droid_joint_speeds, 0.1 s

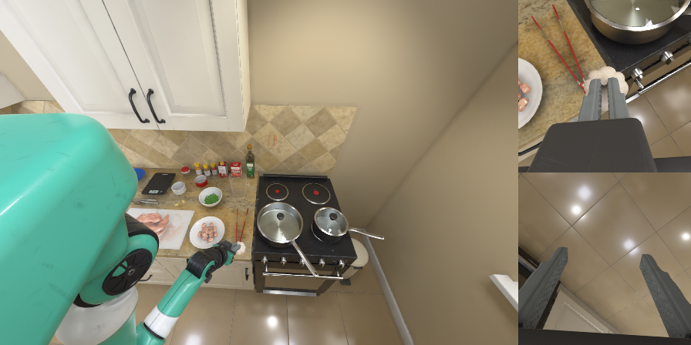R joints 10 35 20 0 -55 -137, 371 -269 981, 0 0 -100, -80 -60 0, 80. L joints 57 -34 126 0 -52 0, 134 409 1132, 35 54 -77, 84 -54 0, 7. Torso joints 617. Base. Head 86 43. Camera 206 82 1860, 5 73 -68, 100 -7 0

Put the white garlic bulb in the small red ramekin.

[-0.01, -0.04, 0.07, 0.00, -0.04, 0.01, 0.00, 0.04, 0.01, 0.00, 0.03, 0.00, -0.05, 0.95, 0.000, -0.037, -0.004, 0.01, 0.00, 0.00]
